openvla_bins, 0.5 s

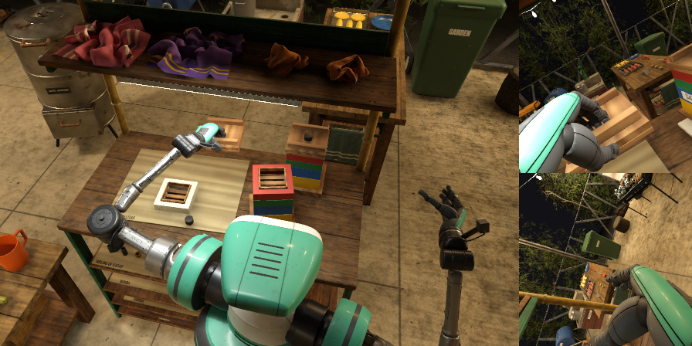R 498 53 1134, -39 -74 55, 84 -5 53, 96, tips 15 -12 123, 21 106 124, 4 106 125, -13 107 122, -28 104 102. L -142 -112 1483, 31 35 88, -22 93 -29, 25, tips 15 -26 124, 21 -68 125, 4 -65 125, -12 -63 122, -27 -65 109. Base. Camera 1264, 0 -68 -73

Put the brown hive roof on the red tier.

128 128 128 128 128 128 255 128 128 128 128 128 128 128 128 128 128 128 128 128 128 128 154 139 96 128 177 182 26 128 128 128 128 128 128 128 128 128 128 128 128 128 128 128 128 128 128
